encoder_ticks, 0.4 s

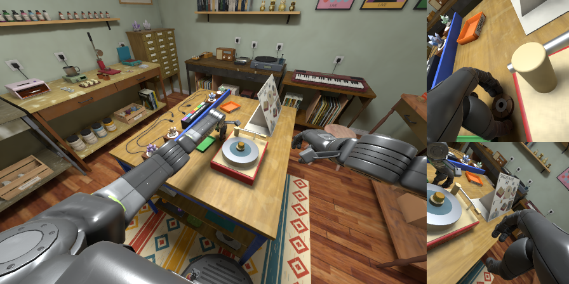R joints 89 53 -84 127 44 -66 62, 463 -130 226, 30 6 -95, 90 32 30, 36, tips 15 21 124, 24 72 125, 6 73 125, -10 40 66, -21 39 60. L joints 63 9 -38 34 24 -55 22, 701 207 15, 1 1 -100, -100 -10 -1, 51, tips 15 -14 124, 24 -80 126, 6 -80 125, -10 -40 66, -21 -40 59. Torso joints 328. Base. Camera 59 28 577, 69 25 -68, 34 -94 0
3056,2651,1096,3488,2552,1293,2759,36,15,21,124,24,72,125,6,73,125,-10,40,66,-21,39,60,2767,2152,1616,2439,2319,1426,2298,51,15,-14,124,24,-80,126,6,-80,125,-10,-40,66,-21,-40,59,328,0,0,2048

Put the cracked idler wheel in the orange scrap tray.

3056,2651,1096,3488,2552,1293,2759,36,15,21,124,24,72,125,6,73,125,-10,40,66,-21,39,59,2766,2152,1616,2441,2319,1425,2299,24,15,-27,124,24,-67,126,6,-67,125,-10,-40,66,-22,-40,59,328,0,0,2048
